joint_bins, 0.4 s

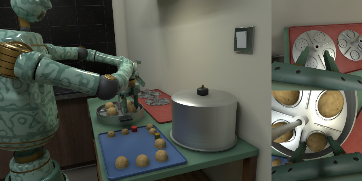R joints 75 8 -72 79 105 -121 -14, 509 -8 56, 0 1 -100, 86 51 1, 66. L joints 93 48 -104 60 116 -39 -5, 704 383 85, 60 -22 -77, -35 -94 0, 44. Torso joints 298. Base. Camera 279 -996 399, 25 94 -24, 96 -27 -6

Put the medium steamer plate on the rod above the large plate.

135 136 127 139 141 122 136 154 121 121 132 117 131 130 121 101 128 128 128 128
